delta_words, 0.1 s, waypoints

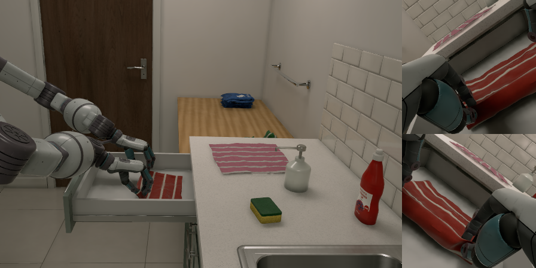R -198 689 1281, 29 95 6, 93 -30 22, 2, tips 22 49 151, 30 70 154, 6 71 153. L -209 686 1469, 31 95 0, -95 31 -1, 0, tips 22 -51 152, 30 -70 154, 6 -70 154. Base. Camera 1503, 2 33 94, 100 -5 0

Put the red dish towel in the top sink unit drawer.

R left 8 down 2 near 1 tipleft 1 close 2t500506498i500495498m500498499 L left 8 down 2 near 1 tipleft 1t500494498i500505499m500502499 B500500500
